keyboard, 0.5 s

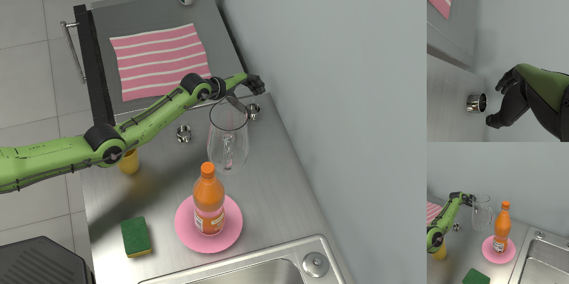R 103 1169 948, 67 72 -18, 38 -12 92, 57, tips 15 11 125, 21 82 126, 4 83 125, -13 84 121. Camera 1232, -1 82 57, 100 1 0

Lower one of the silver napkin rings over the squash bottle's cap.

> f40 q1 x18 thumb 0 12 0 index 0 -12 0 middle 0 -12 0 ring 0 -12 0
